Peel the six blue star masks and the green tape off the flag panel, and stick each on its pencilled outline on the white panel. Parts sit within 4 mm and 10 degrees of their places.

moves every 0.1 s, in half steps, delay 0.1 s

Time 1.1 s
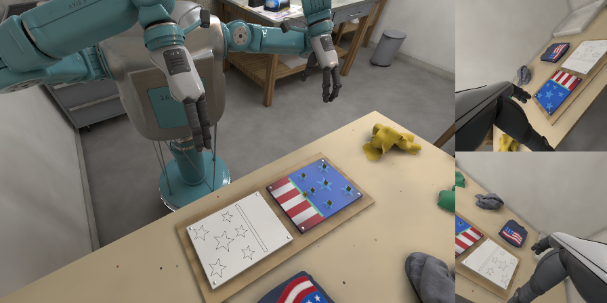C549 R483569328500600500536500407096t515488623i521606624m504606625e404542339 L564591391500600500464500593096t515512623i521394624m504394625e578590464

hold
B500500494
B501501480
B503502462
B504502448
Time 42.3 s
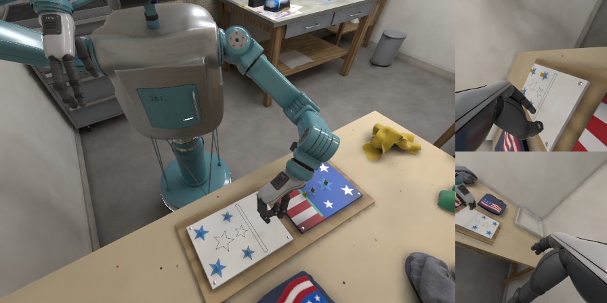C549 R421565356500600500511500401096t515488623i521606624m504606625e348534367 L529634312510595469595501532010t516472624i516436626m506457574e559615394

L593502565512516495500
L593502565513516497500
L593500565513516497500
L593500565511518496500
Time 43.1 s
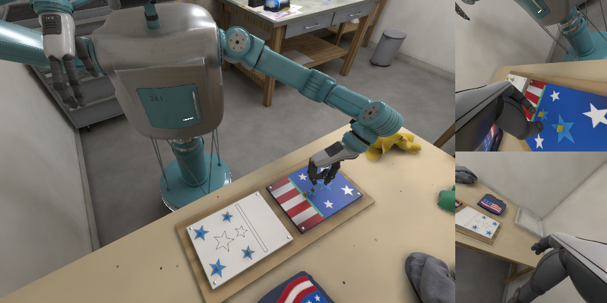C549 R421565356500600500511500401096t515488623i521606624m504606625e348534367 L567635339509598481599493508010t516472624i516436626m506457574e573603412

L527504518
L507502504
L500500500
hold
hold
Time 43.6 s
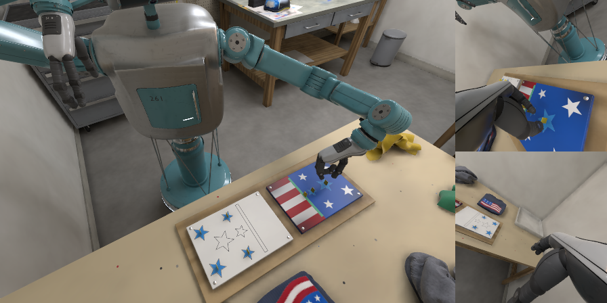C549 R420565356500600500511500401096t515488623i521606624m504606625e348534367 L573636343509598483600492504010t516472624i516436626m506457574e574601414

hold
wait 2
L500514500
L498528499
L498534499
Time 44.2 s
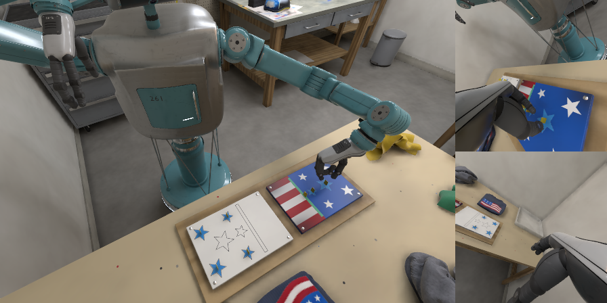C549 R420565356500600500511500401096t515488623i521606624m504606625e348534367 L573638343509598483600491504010t516472624i516436626m506457574e574602414

L500530500
L500522500
L500514500
L500508500
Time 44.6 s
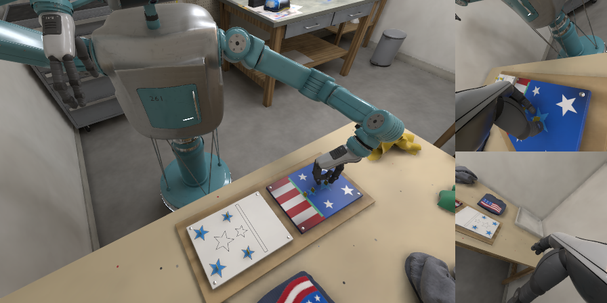C549 R421565356500600500511500401096t515488623i521606624m504606625e348534367 L572643343509598483600491504010t516472624i516436626m506457574e574604414

Li499499500
hold
Li499498500
Lt499498500i500503500
Lt499495500i500505500
Li501505500
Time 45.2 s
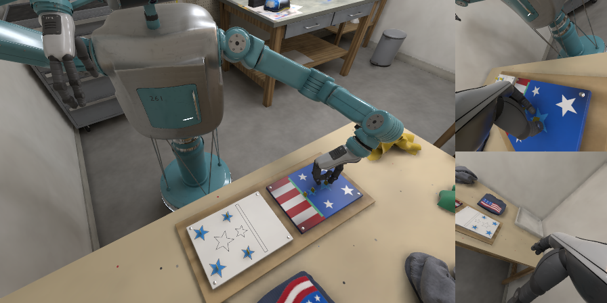C549 R420565356500600500511500401096t515488623i521606624m504606625e348534367 L572643343509598483600492504009t515471624i515437626m506457574e574604414

Lt500496500i501506500
Lt500496500i501506500
Lt500496500i501506500
Lt500501500i501508499
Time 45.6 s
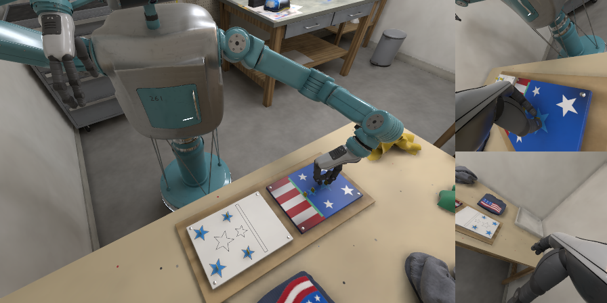C549 R420565356500600500511500401096t515488623i521606624m504606625e348534367 L572643343509598483600492504002t515466624i516442626m506457574e574604414

Lt500498499i500505498
Lt500494498i501507497m500500498
L503502499t501490497i502510496m500500497
L503498499m500500497
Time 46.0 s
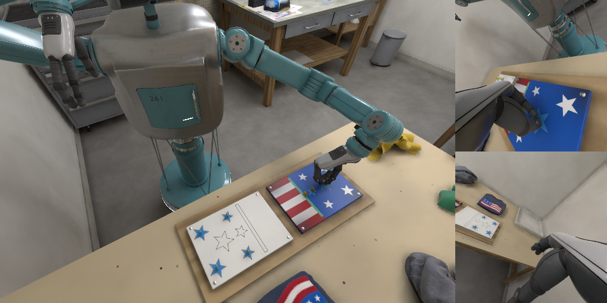C549 R420565356500600500511500401096t515488623i521606624m504606625e348534367 L572643343509598483600492504000t515465624i516444626m506457573e574604414

L502496501m500500497
L502492501m500500497
L501490503m500500497
L499490502m500500497
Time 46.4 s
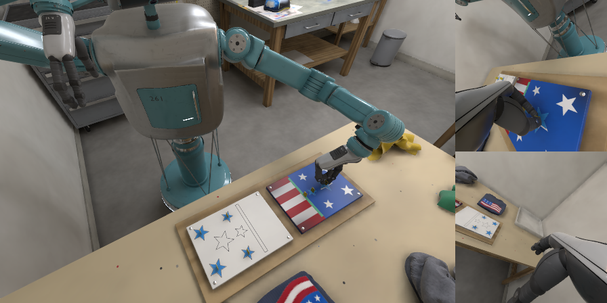C549 R421565355500600500511500401096t515488623i521606624m504606625e348534367 L573643343509598483600491505000t516462623i517449625m506457569e574604414

L500488500m500500497
L500488500m500500497
L500490500m500500497
hold
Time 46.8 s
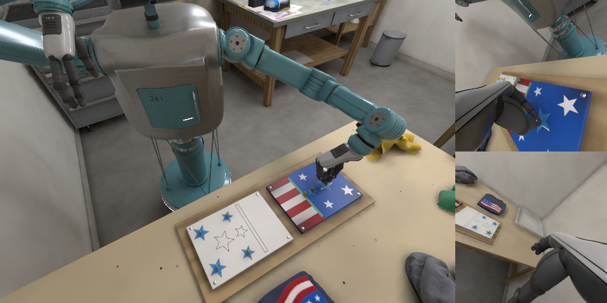C549 R421564356500600500511500401096t515488623i521606624m504606625e348534367 L573641343509598483600491505000t517462623i517449625m506457565e574603414

Lt499497499i501504498m500499498
Lt499499500i500502499m500499499
Lm500499501
Lt499505502i499495502m500501511
L500502500t500504501i499494501m500503506
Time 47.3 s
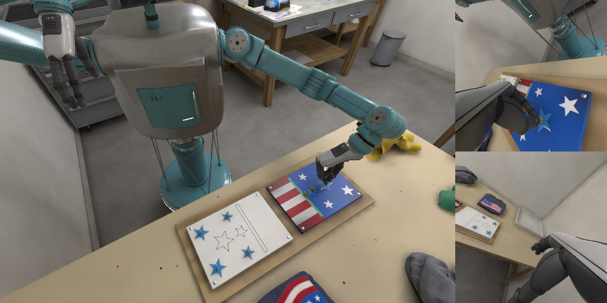C549 R420565356500600500511500401096t515488623i521606624m504606625e348534367 L572640343509598483600491505000t516460623i517450624m506456564e574603414

Lt500501500i500497500m500500501
Lt500500499i500499499m500500498
Lt500506500i499493500m500499500
Lt500509501i499490501m500500502
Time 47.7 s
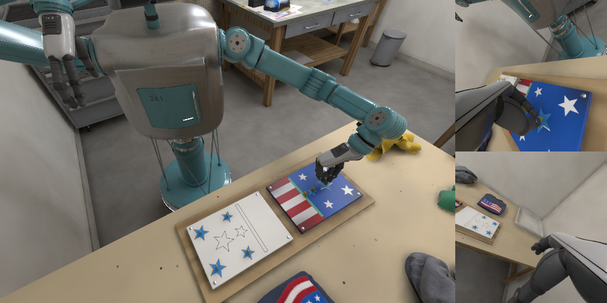C549 R421565356500600500511500401096t515488623i521606624m504606625e348534367 L573641343509598483600491505000t515463623i517446624m506457569e574603414

Lm500499503
Lt500503501i499495501m500500502
Lt500501500m500500502
Lm500500502
Lm500500502
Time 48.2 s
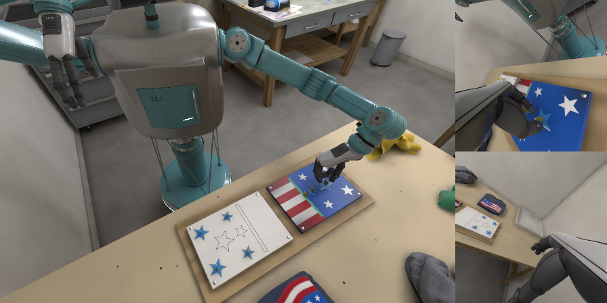C549 R421565356500600500511500401096t515488623i521606624m504606625e348534367 L572641343509598483600491505010t515471624i515436626m506457573e574603414

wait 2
L500482500
L500468500
L500474500
hold
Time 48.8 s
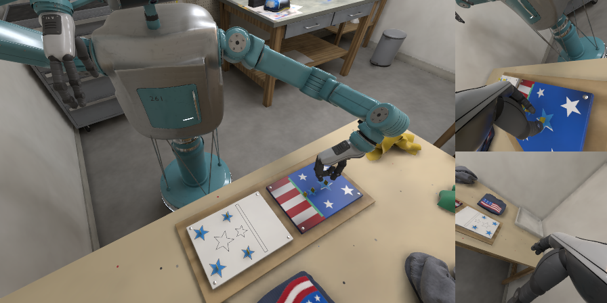C549 R421565356500600500511500401096t515488623i521606624m504606625e348534367 L572637343509598483600491505010t515471624i515435626m506457574e574602414

hold
L500500500
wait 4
L500514500
L500526500
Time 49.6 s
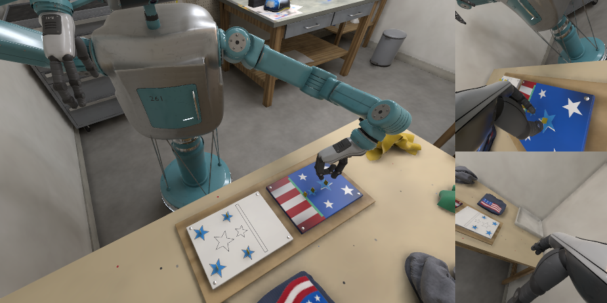C549 R421565356500600500511500401096t515488623i521606624m504606625e348534367 L572636343509598483600491505010t515471624i515435626m506457574e574602413

L500532500
L500530500
L500524500
L500516500
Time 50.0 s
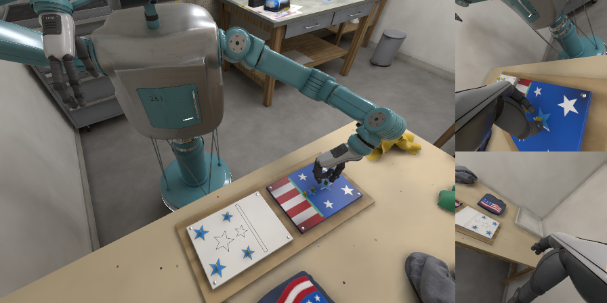C549 R421565356500600500511500401096t515488623i521606624m504606625e348534367 L572642343509598483600491505010t515471624i515435626m506457574e574604414

hold
hold
hold
Lt500496500i501505500
hold
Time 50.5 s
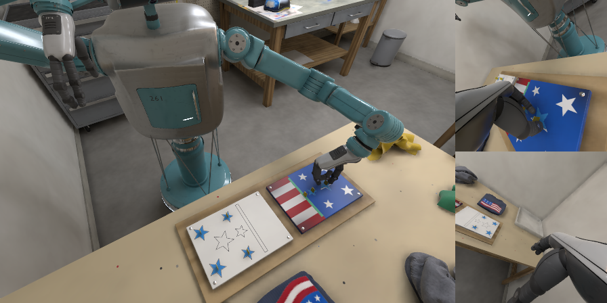C549 R420565356500600500511500401096t515488623i521606624m504606625e348534367 L572643343509598483600492504010t515471624i515436625m507457574e574604414

Lt500496500i501506500
Lt500496500i501506500
Lt500496500i501506500
Lt500496500i501507499
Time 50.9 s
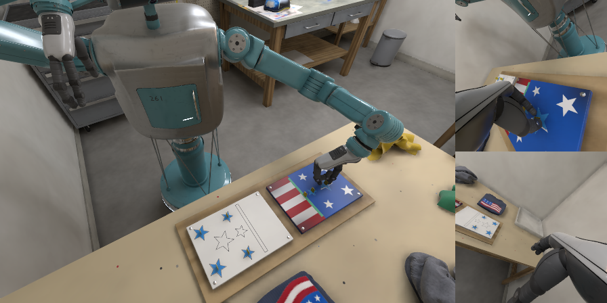C549 R420565356500600500511500401096t515488623i521606624m504606625e348534367 L572643343509598483600492504003t516466624i516441626m506457574e573604414

Lt500501500i501508499
Lt500497499i501505498
Lt500493498i501508497m500500498
Lt500491497i501510496m500500497
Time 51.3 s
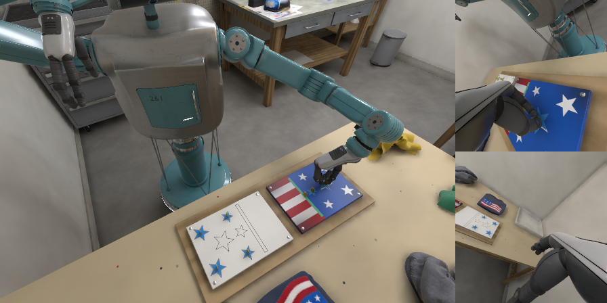C549 R420565356500600500511500401096t515488623i521606624m504606625e348534367 L572643343509598483600492504000t516465624i516445626m506457574e573604414

L502502501m500500497
L502500501t500491498m500500497
L502496501i502510497m500500497
L502494501m500500497
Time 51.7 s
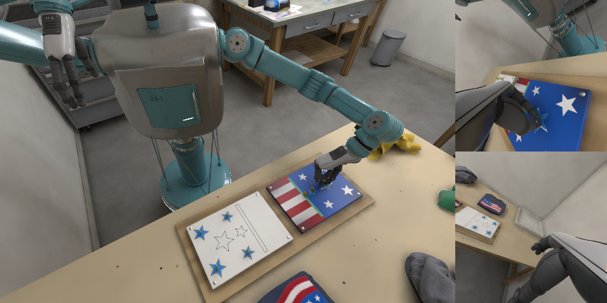C549 R420565356500600500511500401096t515488623i521606624m504606625e348534367 L572643343509598483600492505000t516464624i516445626m507456570e573604414

L500490500t500495498i501507497m500500497
L499490502t500494498i501508497m500500497
L500488500i502509497m500500497
L500488500t500494498m500500497
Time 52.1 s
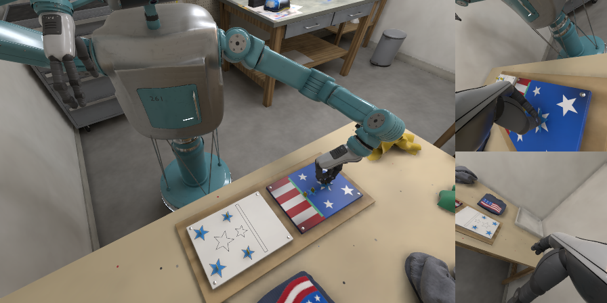C549 R421564356500600500511500401096t515488623i521606624m504606625e348534367 L572642343509598483600491505000t516461624i517449625m507456566e574604414

L500494500t500497499i500503499m500499498
Lt500499500i499500500m500499500
L500498500m500500502
Lt500498499i500502499m500500503
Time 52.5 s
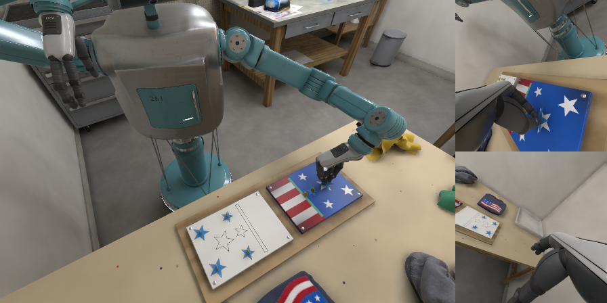C549 R421565356500600500511500401096t515488623i521606624m504606625e348534367 L572641343509598483600491505000t516462624i517448625m507455564e574603414

hold
L496488498
L493464496m500500501
L471460486499496502500
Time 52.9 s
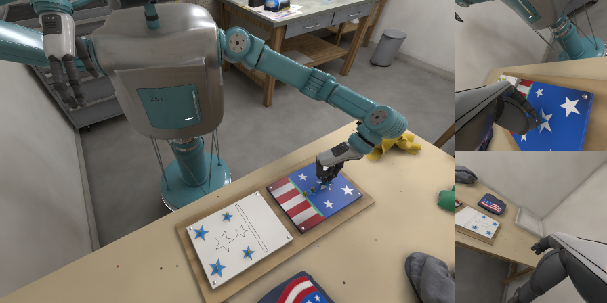C549 R421565356500600500511500401096t515488623i521606624m504606625e348534367 L572639343509598483600491505000t516462623i517449625m507456567e574603414

L440476467498488504500
L416494453497484505500
L407500449497482505500
L403502448499482506500t500497500i500503500
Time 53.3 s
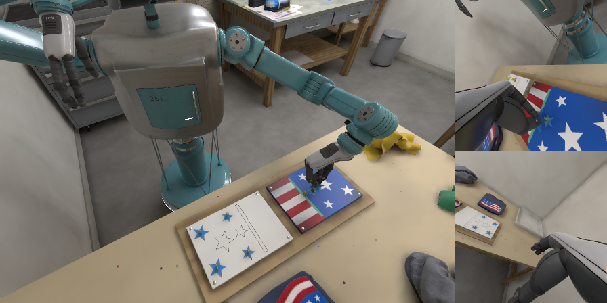C549 R421565356500600500511500401096t515488623i521606624m504606625e348534367 L559634335508598483599494513000t516462623i517449625m507456567e572604410

L403502448499482506500t500496499i500504499
L405502449497482505500t500497499i500503499m500500499
L405500449497482505500
L405502449496484507500
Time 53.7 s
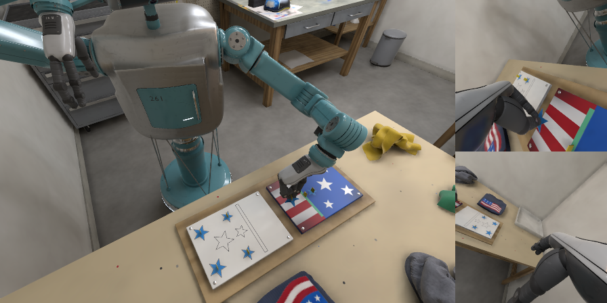C549 R421565356500600500511500401096t515488623i521606624m504606625e348534367 L538635324507598483596497526000t516462624i517449625m507456567e566610402

L405502448496484507500
L405502448497482505500t501497499m500500501
L405500449497482505500t501496499i501504499m500501500
L405500449497482505500t501495499i501505498m500500499
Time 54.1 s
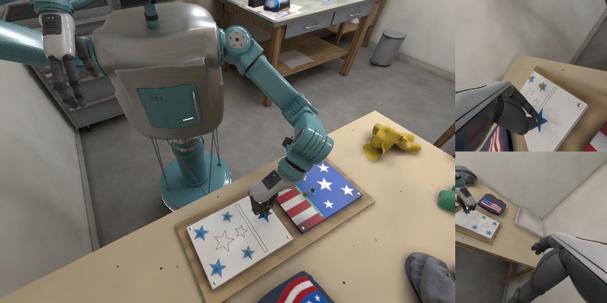C549 R421565356500600500511500401096t515488623i521606624m504606625e348534367 L518635313505598483592502538000t516462623i517449625m507456567e558615392

L405502449497482505500t501494499i501506498m500500498
L410506452497482505500t501493498i501506497m500499498
L421508458497486505500i501507498m500499498
L444510469498490504500t501492497i501507497m500499498
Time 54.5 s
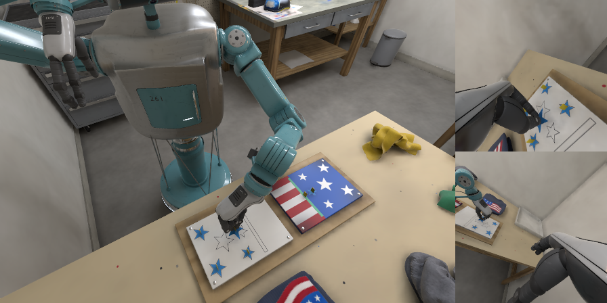C549 R420565356500600500511500401096t515488623i521606624m504606625e348534367 L499636303504598483587505550000t516461624i517449625m507455565e546617382

L473506486t501493498i501508497
L495502497t501494498i501507497m500500499
Lt500497499i500503499m500501500
Lt500498499m500501502
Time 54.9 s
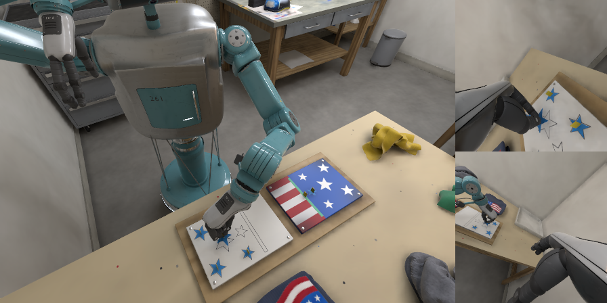C549 R421565356500600500511500401096t515488623i521606624m504606625e348534367 L493637300503598482585507552000t516461624i517449625m507455563e541618378

Lm500501503
hold
Lm500500502
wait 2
L500518500497500505500
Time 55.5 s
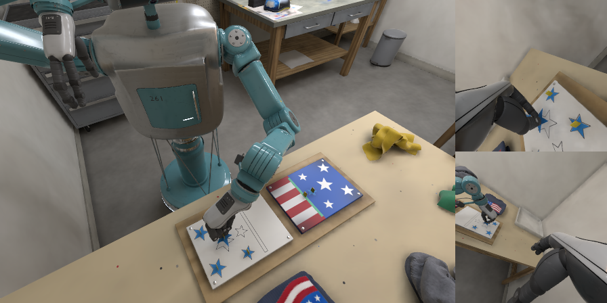C549 R421565356500600500511500401096t515488623i521606624m504606625e348534367 L493637300503598482585507552000t516462624i517449625m507456567e541618379

L501536498495500509500
L503536499
L500524500
L499512502
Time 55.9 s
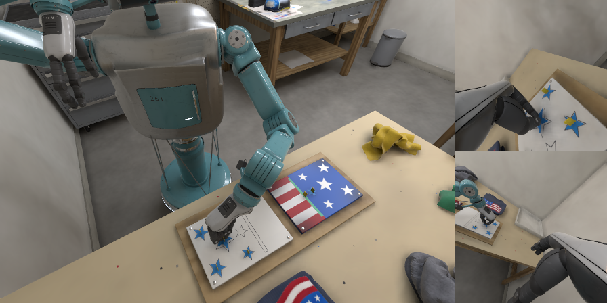C549 R421565356500600500511500401096t515488623i521606624m504606625e348534367 L493642300499598480585511552000t516462624i517449625m507456567e541621381

hold
L500502500
hold
Li500502500m500500501
Lt500499500i500501500m500500501
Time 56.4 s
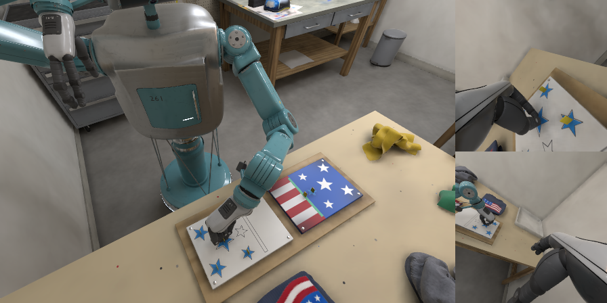C549 R420565356500600500511500401096t515488623i521606624m504606625e348534367 L493643300499598480585511552000t515462624i517449625m507456567e541622382

Lt500501500i500500499m500500499
Lt500502500i500499499m500500499
Lt500502500i499496500
Lt500503500i499493501
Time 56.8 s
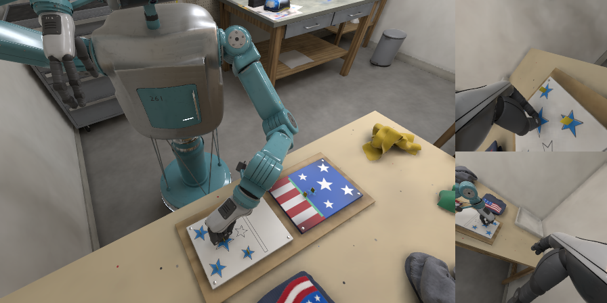C549 R420565356500600500511500401096t515488623i521606624m504606625e348534367 L493643300499598480585511552000t515463624i517450625m507456567e541622382

Lt500505500i498488500m500500501
Lt500507501i498484500m500501504
Lt500508501i499491499m500500505
Li500498500m500500505
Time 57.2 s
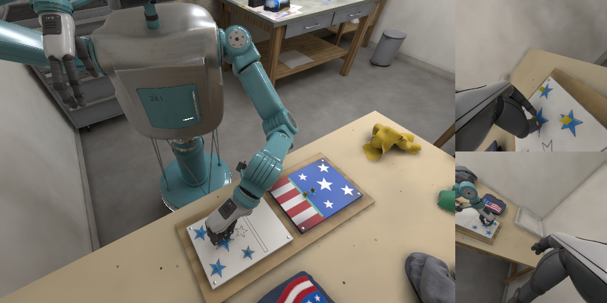C549 R420565356500600500511500401096t515488623i521606624m504606625e348534367 L493643300499598480585511552005t515467624i515438626m507456569e541622382

Lm500500502
Lt501504501m499500502
Lt501504501
Lm500500502
hold
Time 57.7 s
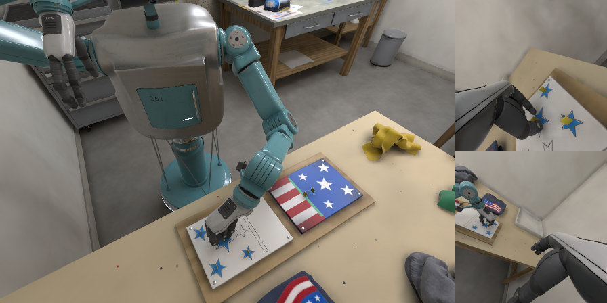C549 R420565356500600500511500401096t515488623i521606624m504606625e348534367 L493643300499598480585511552008t515470624i516438626m506456574e541621382

L500498500t501503501
L500478500
L504456502
L523454512496500498500t500497500
L547468526495498497500t500495500
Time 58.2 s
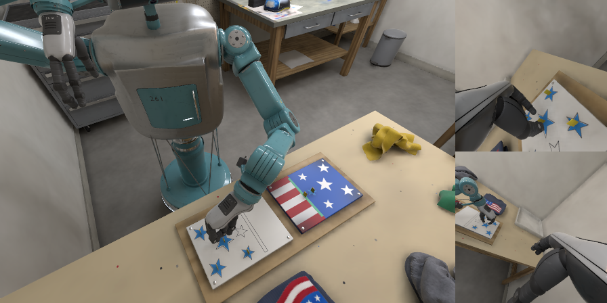C549 R420565356500600500511500401096t515488623i521606624m504606625e348534367 L494637300500598480585511552010t516473625i516439626m506456574e541620381

L570486538493498496500t499495500
L584496547491498495500
L589500550489498495500
L591500551491498495500
